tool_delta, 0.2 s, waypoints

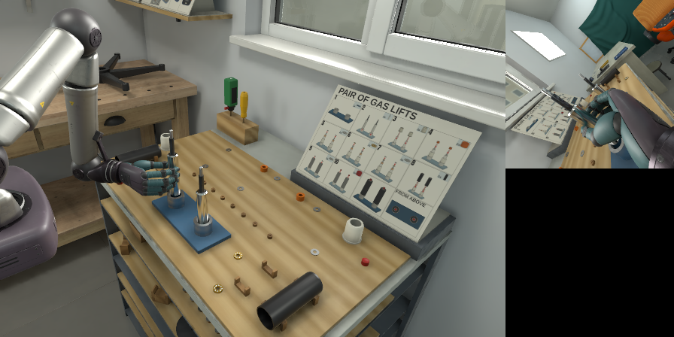R -191 486 782, 90 1 43, 43 -4 -90, 21, tips 15 30 124, 21 66 125, 4 66 125, -12 66 121, -28 63 109. Base. Camera 629, 2 52 85, 100 -5 0

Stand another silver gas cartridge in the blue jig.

R493500500500500500486t500528489i499484495m501491496r500494498l500501500 B500500500
